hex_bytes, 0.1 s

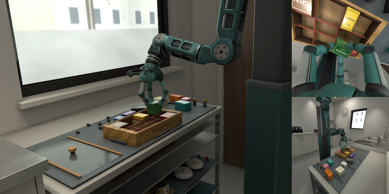R 14 257 1009, 1 100 1, 76 -2 66, 36, tips 0 -27 151, 23 13 151, -23 13 151. Base. Camera 381, -1 22 97, 100 6 0

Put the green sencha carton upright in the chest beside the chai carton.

7FE69E7FE815807787DA7800800800800800800800800800800800800
